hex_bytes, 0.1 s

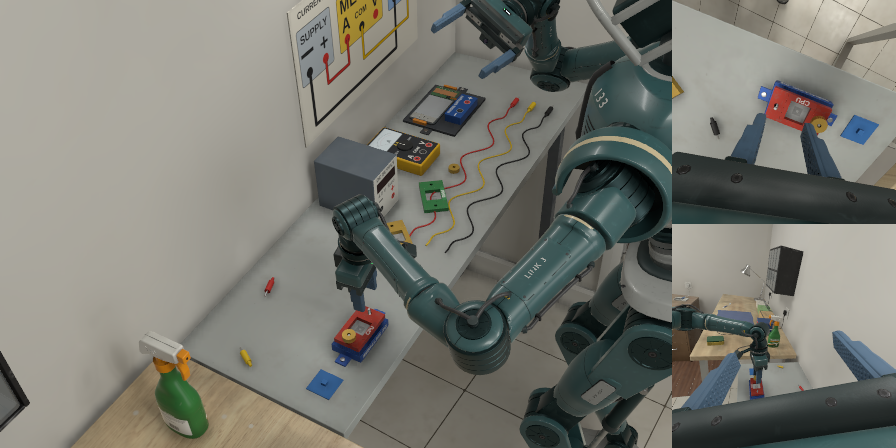R 155 757 1260, -75 7 -65, -62 -40 67, 110. L -42 1106 1016, 2 100 10, -43 9 -90, 42. Base. Camera 1214, -6 67 74, 100 9 0

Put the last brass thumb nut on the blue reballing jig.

80080080080080080000088A6AB82C8AC7F06969D2800800800
